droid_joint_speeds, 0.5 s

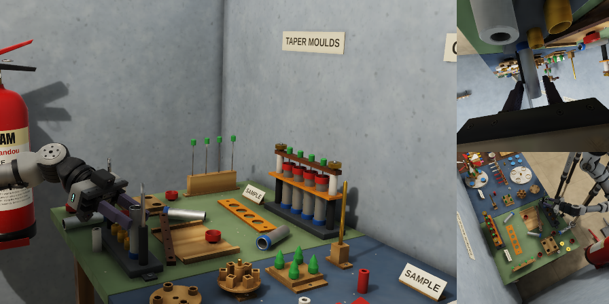R joints -92 59 105 136 66 57 59, 529 -133 894, -3 -94 -34, 100 -3 0, 40. Torso joints 622. Base. Camera -181 -710 1237, 86 46 -23, 48 -88 3

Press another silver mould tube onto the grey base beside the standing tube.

[0.24, 0.23, -0.45, 0.11, -0.03, -0.03, -0.47, 0.58, -0.001, 0.000, 0.000, 0.000]
